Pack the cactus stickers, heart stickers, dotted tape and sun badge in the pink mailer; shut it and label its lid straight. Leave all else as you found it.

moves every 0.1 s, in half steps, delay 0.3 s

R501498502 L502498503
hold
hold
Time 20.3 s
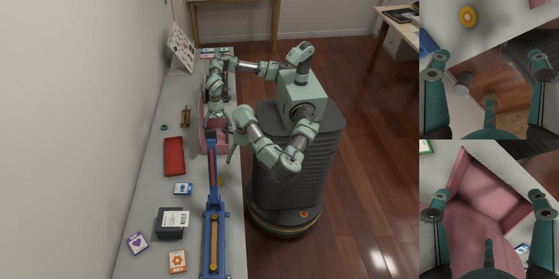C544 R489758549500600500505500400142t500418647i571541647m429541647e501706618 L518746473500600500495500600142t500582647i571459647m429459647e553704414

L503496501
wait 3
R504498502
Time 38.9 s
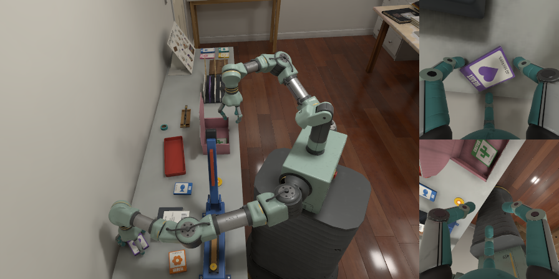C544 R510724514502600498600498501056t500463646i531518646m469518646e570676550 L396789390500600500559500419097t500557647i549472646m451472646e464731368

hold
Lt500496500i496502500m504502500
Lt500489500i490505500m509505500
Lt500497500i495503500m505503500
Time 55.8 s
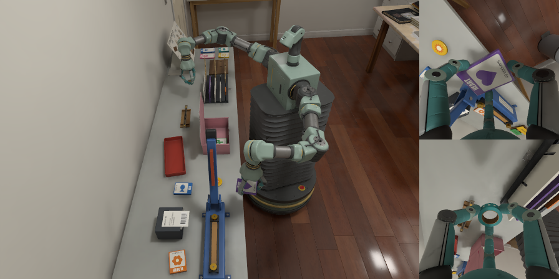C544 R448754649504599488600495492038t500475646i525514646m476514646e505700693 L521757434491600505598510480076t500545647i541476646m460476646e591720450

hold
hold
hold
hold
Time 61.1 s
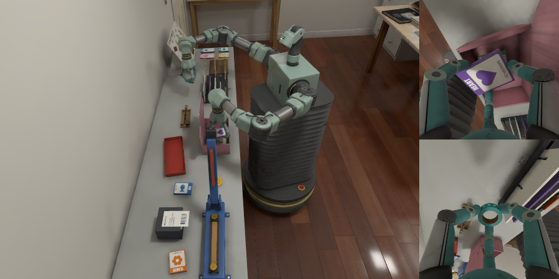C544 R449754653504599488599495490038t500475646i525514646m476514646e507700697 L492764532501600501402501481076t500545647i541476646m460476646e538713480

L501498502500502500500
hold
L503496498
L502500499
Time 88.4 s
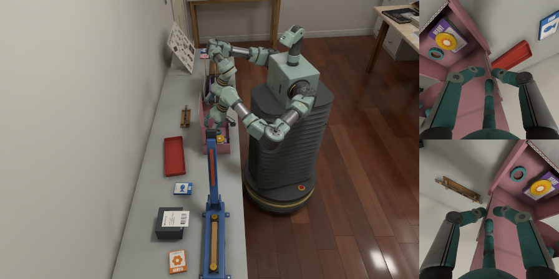C544 R483748576458591499502500400017t500485646i515508647m485509647e493696643 L481748519458591504490500401017t500515646i515492647m485492647e550717469

R517452522500460500500t500498501i501501500m499500500 L514448485500538500500t500499500i499500500m501500500
R517434518499466498500 L519432501499526494500t500499500
R512424514501472497500t500496501i503502500m497501500 L516422521496516489500t500499501i498501500m502501500
R503418510502470496500 L506416547492510479500t500498499i494503498m505503498
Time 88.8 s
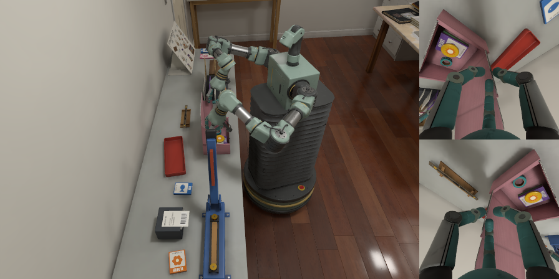C544 R483744580459591488530500404017t500484645i515508647m485509647e493696655 L481744515461591516463500407017t500516646i515492647m485492647e555717466

R492418507502464496500t500495500i504502500m497502500 L494416566488508472500t500498500i497502500m503502500
R484420505502460496500t500497500 L482418577488508468500t500496498i495503497m505503497
R479424503501460495500t500497500i503501500m497502500 L473422581488508468500t500491496i489507493m511507493
R469432499502460496500i502501500 L462436575489508469500t500500501i499501500m501500500
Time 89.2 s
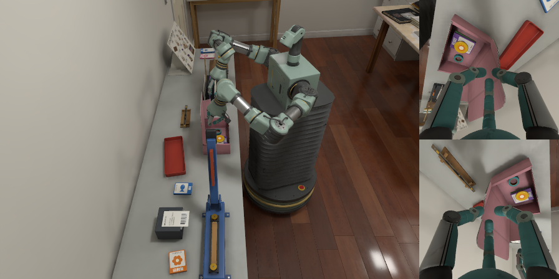C544 R485731582464591481548501412023t500480647i517510647m483509647e496691661 L483730519471594517453502412011t500514646i511493646m488493646e552707469

R459442496502460496500t500498500 L454450568490508471500t500495498i492504496m507504496
R449454492502460496500m499501500 L448470558491506473500t500501502i502498503m497498503
R441462490502460496500i501501500m499501500 L446484547493506476500t500498502i500500503m500499503
R435472487502460496500t500499500 L461492532m500499503
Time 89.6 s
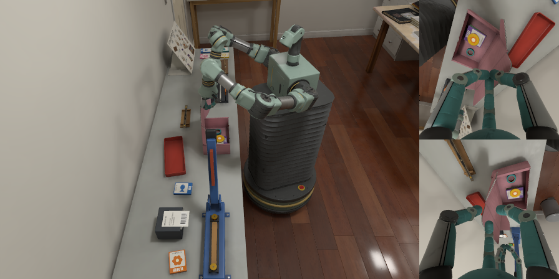C544 R480718582473593474569500427030t500477646i520512647m480511647e499685664 L478718532492599511449505414002t500510645i507496644m493496644e539688488

R429480485502460496500t500499500i501501500m499501500 L481494515497502495500t500496501i497502501m503501501
R430494483502460496500 Lt500495500i496502500m504503500
R436508481503458498500t500497500i502501500m498501500 Lt500490495i488507493m511507493
R445538481503458498500i503501500m497501500 Lt500491495i488507493m511506494
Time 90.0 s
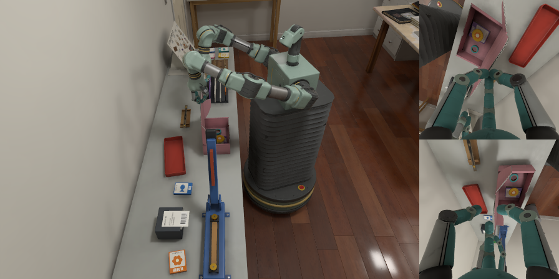C544 R469711580483594470585498447033t500475646i521512647m479512647e499682661 L469715541506600507447509416002t500509647i507496647m492495647e530680513

R451566482503460498500 Lt500494497i493504496m506504497
R466592485502462496500t500497500i503502500m497502500 L503500501
R480608486502466496500
R493616488502468499500t500496500i503502500m497502500 Lt500495497
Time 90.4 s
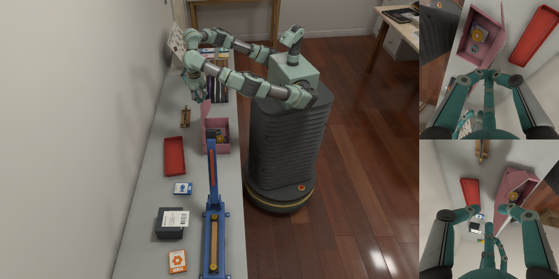C544 R457715577494595469595497470038t500473646i523513647m477513647e498683652 L469715540505600507447508416000t500506647i506496648m494496647e529679515

R497616488502470499500
R499584491502478499500i502501500m498501500
R501542495 Li494503496
hold
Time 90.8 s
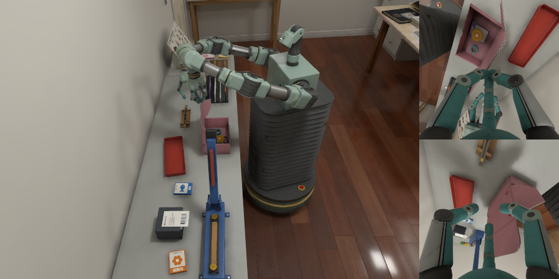C544 R453732574502595470599495489044t500470646i526515647m474515647e493694647 L469715541505600507447508416000t500507647i506496648m493496648e529679515

hold
R504496502 Lt500495498i494503497
Lm505503497
hold
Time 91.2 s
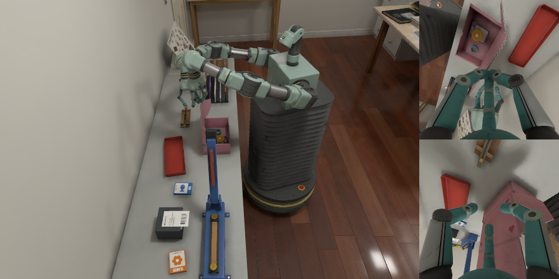C544 R453743573505596471600494499048t500468646i528516647m472516647e492700646 L469715540505600507447508416000t500507647i506496647m493496647e529679515

L504500500
hold
hold
hold
Rt500493500i506503500m494503500 L508512498500498500500
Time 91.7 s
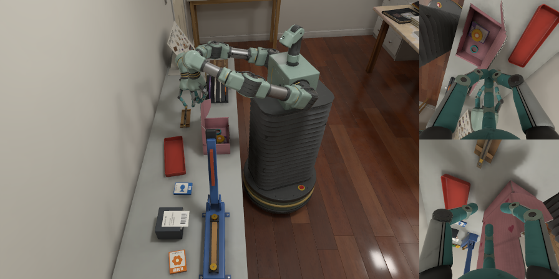C544 R453743573505595471600494499048t500468646i528516647m472516647e492700647 L469715540505600507447508416000t500507647i506496648m493496647e529679515

Rt500485500i513507500m487508500 L510524497
Rt500478500i519511500m481511500 L510528494
Rt500475500i522513500m478513500 L512520497501498502500t500496498
Rt500479500i520512500m480511500 L522512499501500513500t500496498
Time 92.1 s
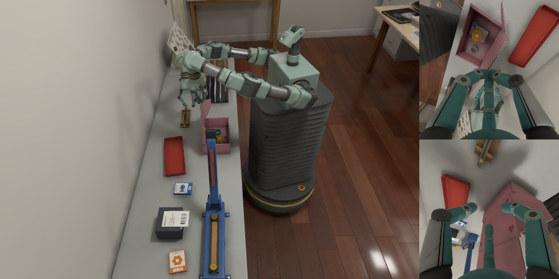C544 R453743573505595471600494499054t500464647i530518647m470517647e492700647 L469716540505600507447508415000t500507647i506496648m493496647e529679514

Rm487507499 L534512499500500528500
L540514498500500537500t500496497
Ri502501499 L542516497501498541500m503503498
L537518497502498543500
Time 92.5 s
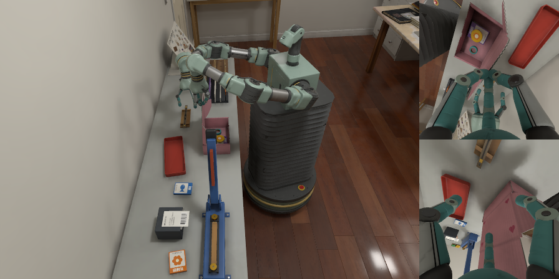C544 R453743574505595471600494499111t500436647i555532647m445532647e492700647 L472719540501600507447506415000t500507647i507496648m495496646e530682508

L531520498500500544500t500496498i494503497e528560428
L529522497500500539500i495503497
L529524497500500532500
L528530496500500521500t500493497i492505495m507504497
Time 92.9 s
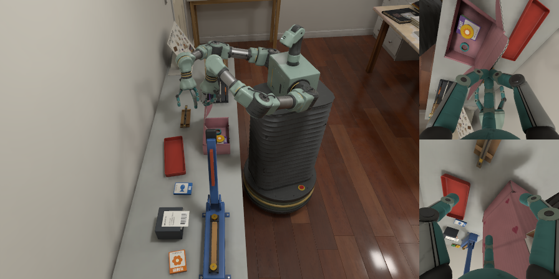C544 R453743573505595471600495499118t500433647i558534647m442533647e492700646 L478719540478597507448495415000t500507647i506496647m494496646e537689490

L528538496499500510500i491505495
L526550497m508504497
L524562498498498497500t500493497
L521568497t500492497i490506495m508505497
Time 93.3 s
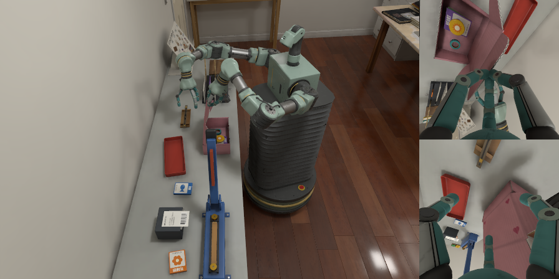C544 R454743573505595471600495499118t500433647i558534646m441533646e492701646 L483721540455589509450483415000t500507647i506496647m493497645e542696481

L520564498t500491496i489507494m509506496
L513560499t500490495i487508492m511507494
L507556500499500498500t500493497i490507495m508506496
L502548499501500497500t500492496i489507493m509506495
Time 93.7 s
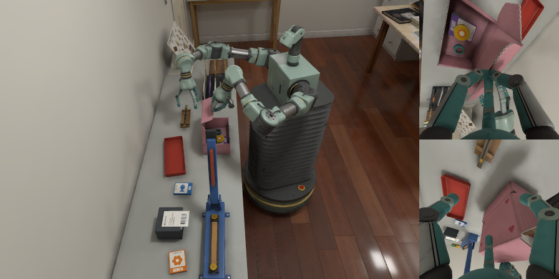C544 R453744573505596471600494499118t500433647i558534646m441533646e492701646 L487731539455589508451483415000t500506647i506496648m494496646e544702477

L497536499i488507493m510507494
R505500501 L499506498505504497500t500494496i491506494m508505495
R511498498 L502470499510506497500t500498498i496503496m504503497
R517498497 L499440498513516495500t500506499i504498498m495498499
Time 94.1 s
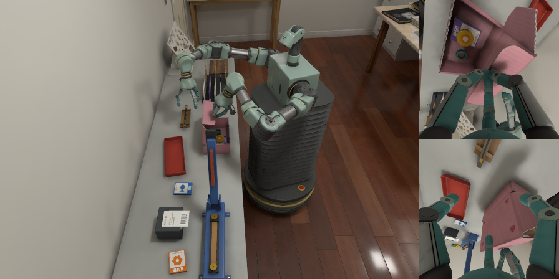C544 R453743573505596471600494499118t500433647i558534646m441533646e492700646 L489740539456590508450483415000t500506647i506496648m494496647e544709475

R518496499500498500500 L492424498514526492500t500502500i501500499m499500500
R518498499 L487416494512534489500t500507500i505497499m495497500
R516498500 L486410487510538485500t500507501
R515498498 L476430463507538484500i504498500m496498500
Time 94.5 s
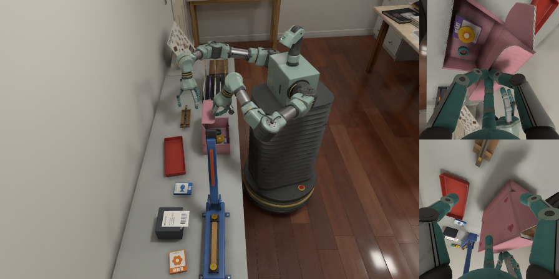C544 R455743573505596471600494499118t500433647i558534646m441533646e492700647 L488735539459590516445490417002t500509646i508495646m492495646e545709474

R516498500 L465462435504538484500t500501500
R513498499 L467490436501526490500
L482498462500514496500
hold
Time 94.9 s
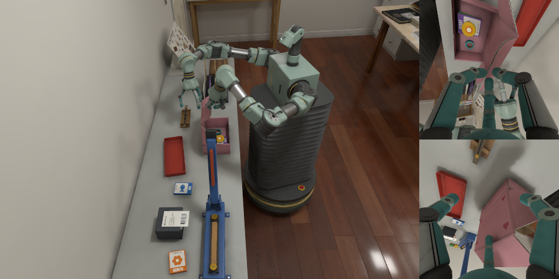C544 R457743572505596471600494500118t500433647i558534646m441533646e492701648 L485722536471592528429499430012t500515647i511493646m489493646e545701476

hold
hold
hold
hold
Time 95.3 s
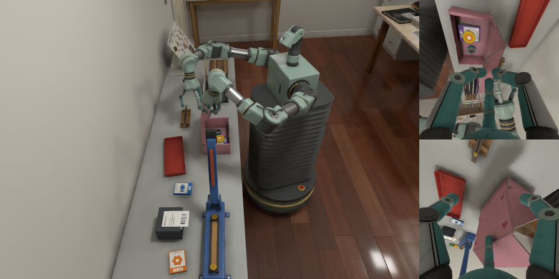C544 R458743572505596471600494500118t500433647i558534646m441533646e492701649 L481721528480593532421504439012t500515647i512493646m488493646e546699476

L501498502
L500496504
L500496504
hold
hold
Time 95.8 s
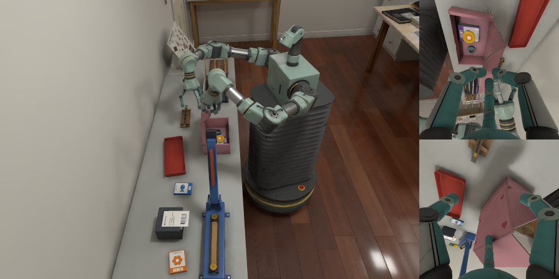C544 R458743572505596471600494500118t500433647i558534646m441533646e492701649 L481721528479593532421503439012t500515647i512493646m488493646e546699476

L480512465501514495500t500497500i499501500m502501500
R502498503 L459528429502528487500t500496498i496502498m504503498
R494500510497508495500 L446556406503538485500t500487493i484509490m516509490
R490504515497518488500 L452578412504542486500t500496501i497502501m503502501
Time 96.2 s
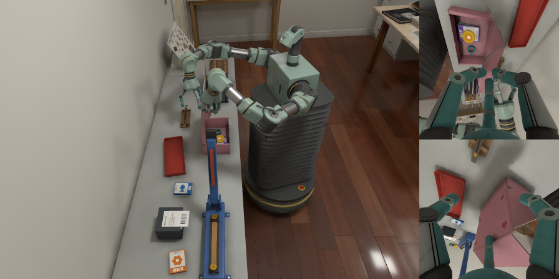C544 R458743572505596471600494500118t500433647i558534646m441533646e492701649 L481721528480593532421503439012t500514647i512493646m488493646e546699476

R504506519498528480500 L469600426502542492500t500500503
R524510514500532477500 L486606444503542498500t500499502i500500503m500500503
R540514505500536479500 L515588473508540509500t500495500i497502500m504502500
R544516496499540482500 L538560501512536521500t500496499i496502499m504502499
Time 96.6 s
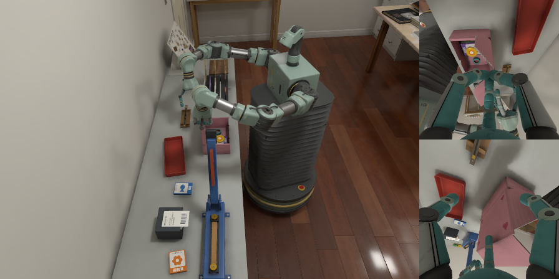C544 R457744574508595469599490493118t500433647i558534646m441533646e491701649 L472732513496593537409513460001t500508646i507496645m493496645e542699480

R541514483493540483500 L555530524514528531500t500489494i487507492m513508491
R537514472487536485500 L559512535515520538500t500494497i493504496m507504496
R535516464477518488500 L554506545512514541500t500496498i495503497m505503497
R536518458473502497500 L550508550508512542500
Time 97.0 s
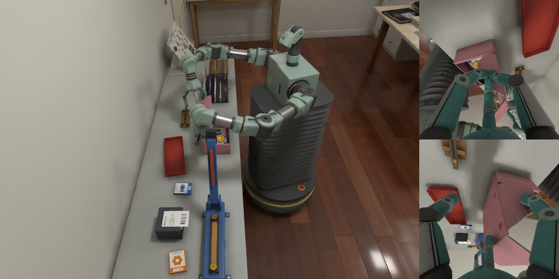C544 R462747574512594467594478474118t500433647i558534646m441533646e491705653 L473747508501591541402510481000t500507648i507496647m493496648e542708477

R540516465477492513500i498501501 L547518545503514542500
R545514474488492528500i497501501 L547530533501516541500
R551516484497494534500i496501501 L547542517502520540500
R556520489504496535500i495501501 L546550508504522539500
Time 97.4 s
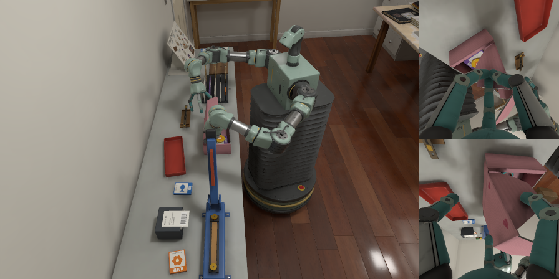C544 R469749568514588455588468464120t500433647i561533646m441533646e490714657 L482749515484586548401486492000t500507647i507496647m494496647e556719464

R554530494511498531500 L542558501503524537500
R551536496516500528500m501502500 L537560500498524536500
R547540501519502521500i496501501 L528560496490524534500m505503497
R541538506525504516500m503503501 L517554493480522530500
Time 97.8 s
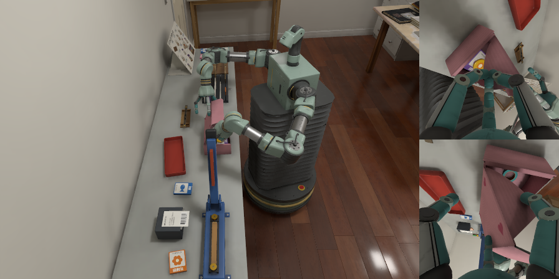C544 R478753563497588452594486469119t500433647i560534646m440532646e490716660 L491757519467578553409459504000t500507647i507496647m494496647e570729457

R529522514534504506500 L496536481477514516500
R516504516540502498500m505502501 L474512471475506501500m505503497
R512490516544504488500i497500500m507501501 L450488469479498487500
R512486514542510485500m508501501 L437478479481492479500i495503497
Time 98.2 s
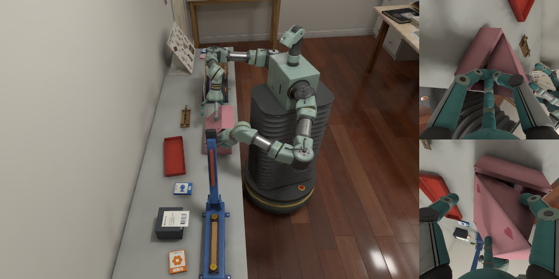C544 R486760564485592463594502467121t500433647i559534647m438534646e490714656 L495768517459574553421442520000t500507647i507496647m494496647e581735454

R515484510541516483500i501499499m508501501 L431474496484488472500
R517482506539520484500m508500501 L429474513486486471500t500497497
R517480506540520486500i503500500m508500502 L433480536490486471500
R516478504539522487500 L436488558491484473500t500496498
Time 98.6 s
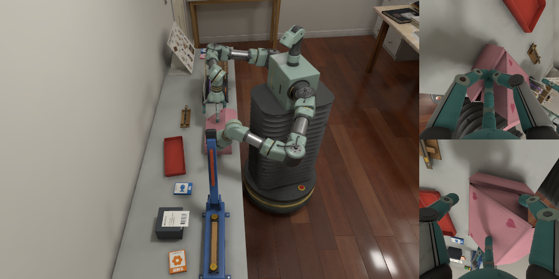C544 R488759566491599489593504464119t500433647i556534647m439535646e491704645 L486768512465584542417452526000t500507647i507496647m494496647e572732457

R516478500538524485500i501500500m506499501 L444500579493484472500
R516478495534522487500 L452506588494484473500
R512484497525514490500m504499500 L471506565494488482500t500496498
Rm501500500
